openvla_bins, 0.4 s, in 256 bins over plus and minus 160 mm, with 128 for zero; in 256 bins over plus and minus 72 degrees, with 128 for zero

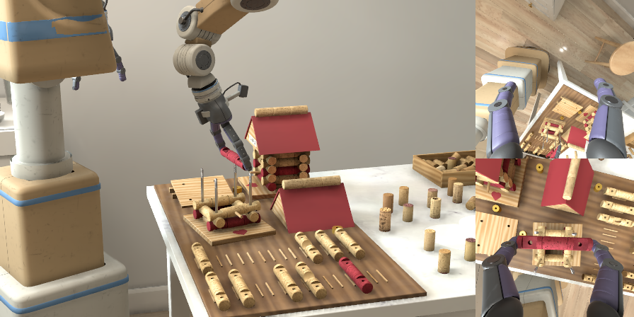R -7 -5 1724, 35 84 41, 41 26 -88, 113, tips 0 -65 147, 0 65 147. L -354 -201 2031, 1 96 29, 68 -22 70, 126, tips 0 75 146, 0 -74 147. Base. Camera 658, -1 -96 -29

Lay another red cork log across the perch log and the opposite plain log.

134 131 132 128 128 128 199 128 128 128 128 128 128 128 128 128 128 128 128 255 128 128 128 128 128 128 128 128 128
